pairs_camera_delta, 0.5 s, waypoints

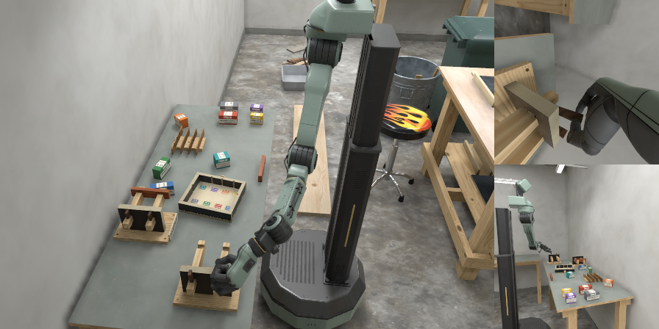R -112 354 1285, -87 20 44, -14 77 -63, 6, tips 22 38 129, 24 73 130, 8 53 80, -13 50 71. Base. Camera 1237, 0 -78 -62

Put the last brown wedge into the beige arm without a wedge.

position x=+10 y=+0 z=+17 rotation rx=-11.3 ry=-4.2 rz=+5.0 grip=-6 thumb thumb_x=+1 thumb_y=+6 thumb_z=-2 index index_x=+1 index_y=-6 index_z=-3 middle middle_x=+0 middle_y=+1 middle_z=-3 ring ring_x=+0 ring_y=+1 ring_z=-3 | base forward=+0 left=+0 turn_left=+0.0
